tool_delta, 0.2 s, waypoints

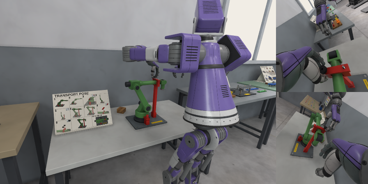R 385 223 1301, 3 100 0, -100 3 -1, 41, tips 15 19 124, 24 75 125, 6 75 126, -10 40 66. L 154 221 1250, -1 100 0, -70 -1 -72, 31, tips 15 -24 124, 24 -70 126, 6 -71 125, -10 -42 58. Base. Camera 614, 1 29 96, 100 -4 0

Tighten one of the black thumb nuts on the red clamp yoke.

R500500500500500500501t500500500i500500500m500500500r500500499 L501499500501501456502t500501500i500498500m500500500r500501506 B500500500
